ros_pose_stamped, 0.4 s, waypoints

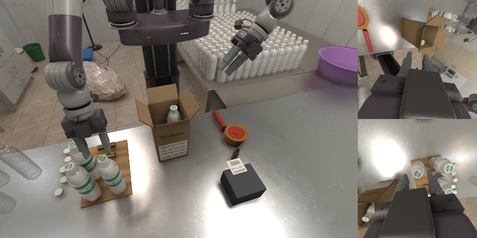R 602 -340 265, 26 -1 -97, -1 -100 0, 50. L 469 122 384, 0 -63 -77, -1 -77 63, 30. Base. Camera 952 -189 690, -68 19 -71, 28 96 -1
right_pose: {position: {x: 0.6023, y: -0.3404, z: 0.2648}, orientation: {x: 0.992, y: -0.007, z: 0.130, w: 0.002}}
right_gripper: {position: 0.0496}
left_pose: {position: {x: 0.4685, y: 0.1219, z: 0.3843}, orientation: {x: 0.942, y: -0.004, z: 0.003, w: 0.337}}
left_gripper: {position: 0.0300}
base: {forward: 0.0000, left: 0.0000, turn_left: 0.000}

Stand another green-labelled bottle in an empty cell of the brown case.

right_pose: {position: {x: 0.6034, y: -0.3399, z: 0.2400}, orientation: {x: 0.991, y: -0.011, z: 0.134, w: 0.002}}
left_pose: {position: {x: 0.4686, y: 0.1217, z: 0.3843}, orientation: {x: 0.942, y: -0.004, z: 0.003, w: 0.337}}
